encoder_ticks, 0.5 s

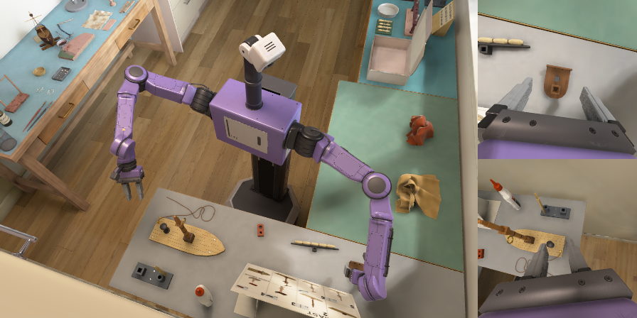R joints 148 65 37 112 92 59 -11, 553 -272 297, 49 30 -82, 52 -86 0, 38. L joints 110 79 43 69 68 110 141, 350 617 67, -41 -10 -91, -22 98 -1, 94. Torso joints 812. Base. Camera 768 409 1380, -43 -31 -85, -49 87 -7
3735,2793,2472,3319,3094,2719,1925,38,3300,2952,2532,2828,2821,3303,3655,94,812,0,0,2048

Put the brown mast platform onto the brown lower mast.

3735,2793,2472,3319,3094,2719,1925,38,3267,2958,2531,2836,2851,3254,3683,94,812,0,0,2048
